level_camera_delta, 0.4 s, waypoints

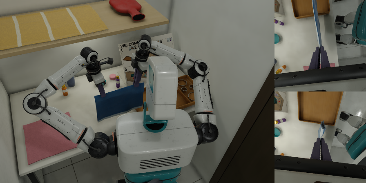R 20 835 941, -13 99 -6, 43 1 -90, 4. L -154 834 856, 15 99 8, 44 0 -90, 5. Base. Camera 1085, 2 69 73, 100 -3 0

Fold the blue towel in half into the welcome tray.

R590500520500499500496 L590500520500500500501 B500500500
